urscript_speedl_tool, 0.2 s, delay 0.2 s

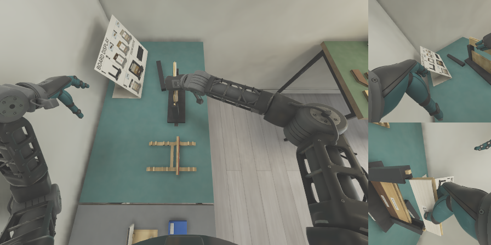R -48 570 446, -2 67 74, -99 9 -11, 9, tips 15 34 124, 21 59 125, 4 57 125, -13 55 121. L -359 420 253, 5 100 6, 10 5 -99, 96, tips 15 12 123, 21 -106 124, 4 -106 125, -13 -107 122. Base. Camera 789, 0 93 37, 100 0 0

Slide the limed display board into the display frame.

speedl(in_tool([0.028, 0.002, 0.009, 0.05, 0.00, -0.01]), a=5) # right
rq_move(255) # right
set_thumb([0.000, 0.000, 0.000]) # right
set_index([0.000, 0.000, 0.000]) # right
set_middle([0.000, 0.000, 0.000]) # right
set_ring([0.000, 0.000, 0.000]) # right
speedl(in_tool([0.000, 0.000, 0.000, 0.00, 0.00, 0.00]), a=5) # left
rq_move(0) # left
set_thumb([0.000, 0.000, 0.000]) # left
set_index([0.000, 0.000, 0.000]) # left
set_middle([0.000, 0.000, 0.000]) # left
set_ring([0.000, 0.000, 0.000]) # left
set_base([0.000, 0.000, 0.00])
